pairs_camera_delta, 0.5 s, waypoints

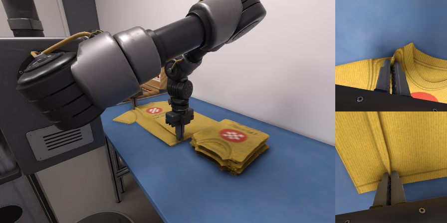R 51 106 676, 2 92 40, 80 -26 54, 3. L -205 -26 999, 3 92 40, 81 -26 53, 5. Base. Camera 382, -2 -92 -40

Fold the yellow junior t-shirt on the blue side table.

R: position x=+3 y=-10 z=-3 rotation rx=-0.1 ry=-0.1 rz=+0.1 grip=-3 | L: position x=+2 y=-10 z=-2 rotation rx=-0.1 ry=-0.3 rz=+0.6 grip=+2
